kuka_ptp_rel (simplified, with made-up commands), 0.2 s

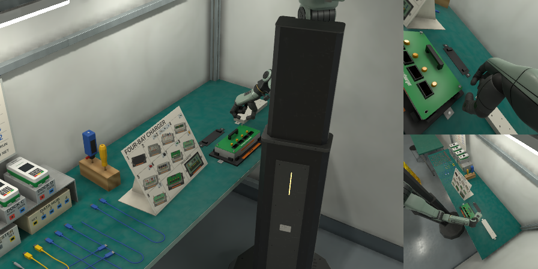R joints -32 1 88 34 -75 -69, 378 323 72, 0 0 -100, -11 99 0, 13, tips 22 34 129, 24 78 130, 8 53 85, -13 49 76. Torso joints 831. Base. Camera -1892 -173 1428, 81 25 -53, 30 -95 0

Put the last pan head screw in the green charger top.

PTP_REL {A1 2.46, A2 2.92, A3 -3.32, A4 -2.46, A5 5.38, A6 8.02}
GRIP(12.1)
SET_middle({middle_x 0.0, middle_y -0.3, middle_z 1.1})
SET_ring({ring_x 0.0, ring_y -0.4, ring_z 1.1})
